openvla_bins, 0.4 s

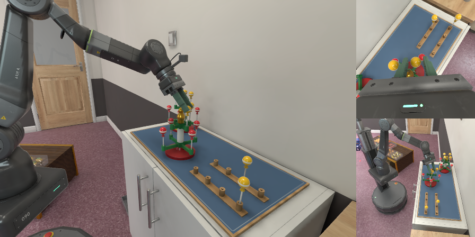R 33 -41 654, 55 84 6, -33 28 -90, 38. Base. Camera 378, 2 -95 -32

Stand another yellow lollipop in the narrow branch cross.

149 123 100 128 120 126 101 128 128 128
